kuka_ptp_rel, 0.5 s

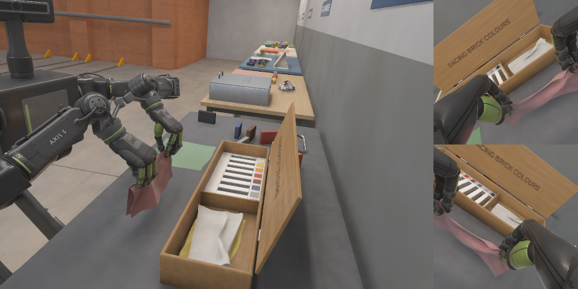R joints 78 36 -61 116 61 -91 63, 472 -70 949, -4 14 -99, 98 19 -1, 0, tips 14 36 124, 20 49 125, 4 50 125, -12 47 122, -28 49 109. L joints 91 40 -75 122 62 -90 83, 457 89 953, 2 -14 -99, -100 -2 -1, 0, tips 15 -36 124, 20 -49 125, 4 -52 124, -12 -47 122, -28 -49 109. Torso joints 311. Base. Camera 851 -670 1357, -27 88 -39, 94 32 7

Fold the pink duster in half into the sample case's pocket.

R: PTP_REL {A1 0.03, A2 5.29, A3 0.89, A4 -3.88, A5 2.92, A6 4.17, A7 -7.38}
L: PTP_REL {A1 1.38, A2 -8.02, A3 -2.02, A4 -8.10, A5 -1.29, A6 0.62, A7 0.29}
